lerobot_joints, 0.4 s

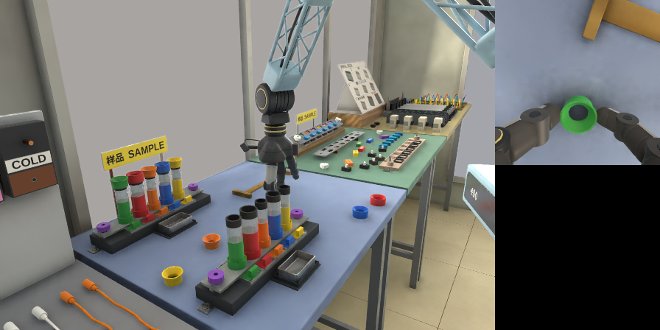R joints 11 38 -21 112 23 34 48, 601 -286 28, 0 -1 -100, -10 -100 1, 37, tips 0 -30 176, 30 124 157, 0 30 178, -30 124 157. Torso joints 505. Base. Camera 428 648 426, 25 -92 -31, -97 -25 -4
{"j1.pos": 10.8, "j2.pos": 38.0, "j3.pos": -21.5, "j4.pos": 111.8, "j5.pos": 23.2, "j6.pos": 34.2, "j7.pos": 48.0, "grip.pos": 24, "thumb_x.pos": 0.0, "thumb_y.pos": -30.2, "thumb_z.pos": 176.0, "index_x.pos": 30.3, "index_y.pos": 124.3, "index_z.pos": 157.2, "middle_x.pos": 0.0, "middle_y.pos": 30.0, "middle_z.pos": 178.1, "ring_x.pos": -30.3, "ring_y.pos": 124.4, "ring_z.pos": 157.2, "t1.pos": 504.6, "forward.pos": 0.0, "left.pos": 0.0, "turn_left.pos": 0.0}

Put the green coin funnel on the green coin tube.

{"j1.pos": 4.8, "j2.pos": 30.5, "j3.pos": -23.1, "j4.pos": 114.2, "j5.pos": 18.6, "j6.pos": 38.9, "j7.pos": 49.6, "grip.pos": 13, "thumb_x.pos": 0.0, "thumb_y.pos": -18.4, "thumb_z.pos": 172.7, "index_x.pos": 30.3, "index_y.pos": 111.5, "index_z.pos": 167.3, "middle_x.pos": 0.0, "middle_y.pos": 10.7, "middle_z.pos": 172.6, "ring_x.pos": -30.3, "ring_y.pos": 111.6, "ring_z.pos": 167.3, "t1.pos": 504.6, "forward.pos": 0.0, "left.pos": 0.0, "turn_left.pos": 0.0}
